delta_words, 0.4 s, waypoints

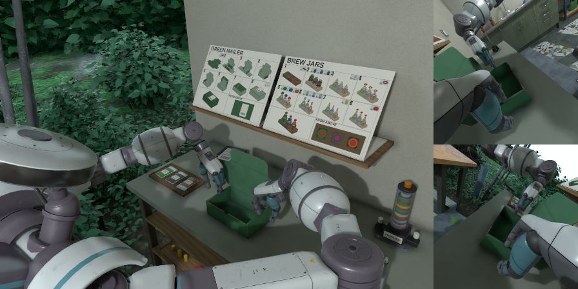R 125 827 997, -2 100 3, -70 -3 71, 24, tips 21 27 153, 22 88 155, 9 55 92. L -69 829 1192, 2 100 -1, -71 2 71, 25, tips 21 -27 153, 22 -90 155, 9 -54 93. Camera 918, -3 46 89, 100 7 0

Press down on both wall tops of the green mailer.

R right 2 up 20 near 5 tipaway 5 cw 1 tipleft 2 open 3t500500500i499505500m500500500 L right 19 up 14 near 21 ccw 7 tipleft 1 close 1t500500500i500501500m499499500
